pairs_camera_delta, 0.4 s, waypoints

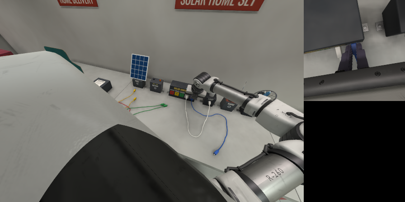R 284 -26 708, 16 34 93, 93 27 -26, 11. Base. Camera 542, 0 -70 -71

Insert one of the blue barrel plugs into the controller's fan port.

position x=+0 y=+1 z=-1 rotation rx=-0.1 ry=+0.1 rz=+0.0 grip=+15 | base forward=+0 left=+0 turn_left=+0.0
